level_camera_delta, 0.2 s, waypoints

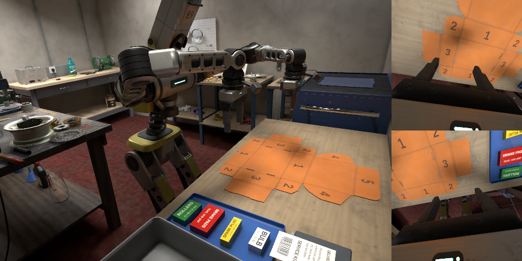R 110 286 755, 1 100 3, -56 3 -83, 83. L 377 315 970, -2 100 -3, -55 -3 -83, 81. Base. Camera 508, -2 37 93, 100 6 0

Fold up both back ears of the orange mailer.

R539533487497499501493 L519529500503499497492 B500500500
